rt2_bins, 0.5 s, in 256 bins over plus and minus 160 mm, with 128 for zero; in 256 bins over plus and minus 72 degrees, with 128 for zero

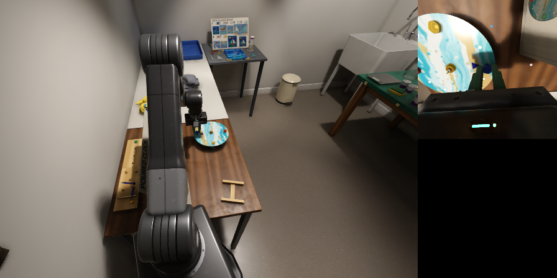R 581 -265 82, 8 -3 -100, 26 97 0, 18. Base. Camera -95 -34 775, 62 -28 -73, -41 -91 0

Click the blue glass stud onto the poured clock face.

0 128 128 120 128 128 128 255 128 128 128
